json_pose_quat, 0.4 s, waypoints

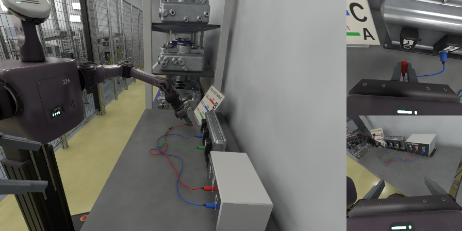R 333 -302 1174, 46 69 -56, 73 -65 -21, 110. L 566 485 933, 55 14 -83, 23 -97 -1, 15. Base. Camera 677 -549 1433, -19 90 -40, 97 22 3
{"right": {"position": [0.333, -0.302, 1.174], "rotation": [0.273, -0.826, -0.315, -0.380], "gripper": 0.110}, "left": {"position": [0.566, 0.485, 0.933], "rotation": [0.038, -0.949, -0.111, -0.293], "gripper": 0.015}, "base": [0.000, 0.000, 0.000]}

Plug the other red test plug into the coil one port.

{"left": {"position": [0.585, 0.487, 0.923], "rotation": [0.023, -0.950, -0.083, -0.301], "gripper": 0.000}}
